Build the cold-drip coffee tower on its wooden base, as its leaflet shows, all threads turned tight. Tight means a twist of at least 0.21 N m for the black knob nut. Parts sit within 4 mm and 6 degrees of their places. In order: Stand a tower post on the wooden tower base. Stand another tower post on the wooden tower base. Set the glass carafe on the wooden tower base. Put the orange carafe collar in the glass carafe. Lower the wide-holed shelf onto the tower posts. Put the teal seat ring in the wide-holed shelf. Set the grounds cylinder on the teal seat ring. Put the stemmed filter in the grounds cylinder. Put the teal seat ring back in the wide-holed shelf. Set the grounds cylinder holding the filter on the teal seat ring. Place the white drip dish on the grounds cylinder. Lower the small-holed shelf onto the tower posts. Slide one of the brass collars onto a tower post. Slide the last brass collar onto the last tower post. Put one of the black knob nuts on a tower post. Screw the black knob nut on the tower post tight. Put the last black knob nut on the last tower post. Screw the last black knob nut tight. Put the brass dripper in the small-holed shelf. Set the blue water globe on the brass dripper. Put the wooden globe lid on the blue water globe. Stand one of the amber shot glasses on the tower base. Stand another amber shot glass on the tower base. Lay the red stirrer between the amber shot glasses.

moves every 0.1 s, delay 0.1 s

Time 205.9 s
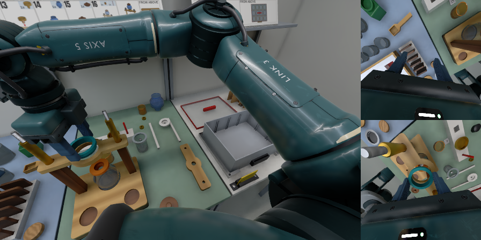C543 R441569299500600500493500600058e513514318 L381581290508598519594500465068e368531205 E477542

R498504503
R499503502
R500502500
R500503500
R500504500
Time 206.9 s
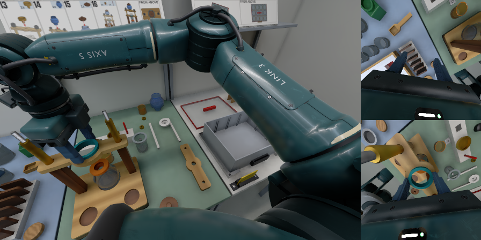C543 R440574300501600499493501600058e512517318 L381581290508598519594500465068e368531205 E477542

hold
hold
R500502500500500500513
hold
hold
hold
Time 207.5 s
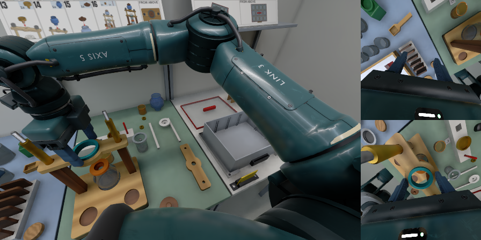C543 R440574300501600499493501600071e512517318 L381581290508598519594500465068e368531205 E477542

R500498500
R500492500
R500485502
R500481507
R501483517
R502489532
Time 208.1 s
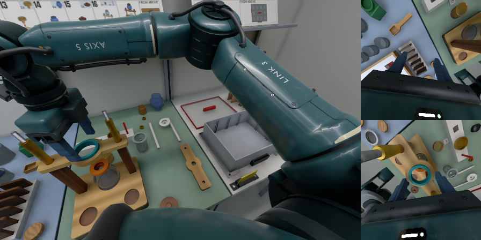C543 R440567302501600499493501600071e513514318 L381581290508598519594500465068e368531205 E477542

R505493544500500500503
R510494547
R517496545
R526503541501500500500
R531515535
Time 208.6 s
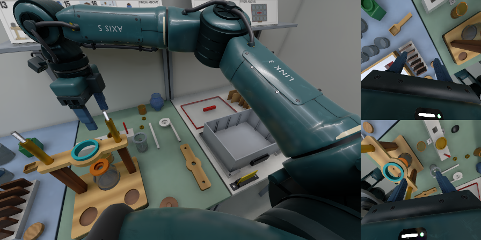C543 R446564324500600499493501600074e522516323 L381581290508598519594500465068e368531205 E477542

R529527526
R523537518
R516547512
R510551508
R506550504e505521505
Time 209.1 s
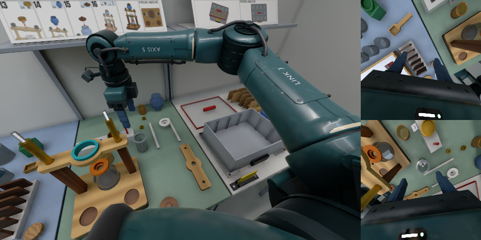C543 R459586336501600500493500600074e533527329 L381581290508598519594500465068e368531205 E477542

R503542502e502517503
R501529500e500513502
R500516500e500508501
R500507500e501502500
hold
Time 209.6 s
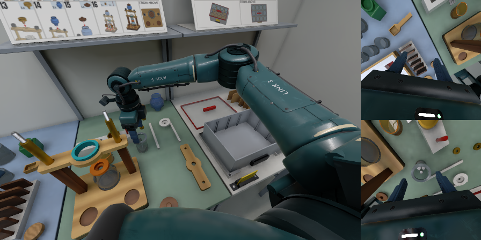C543 R460600337501600500493500600074e533533330 L381581290508598519594500465068e368531205 E477542

R500500499
hold
R500500500
hold
hold
R499507501
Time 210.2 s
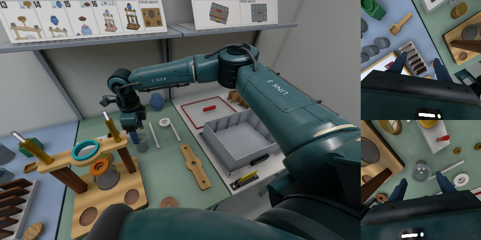C543 R460600336501600500493500600074e533532330 L381581290508598519594500465068e368531205 E477542

R499513502499501500500
R500515501
R500513500
R500508500
hold
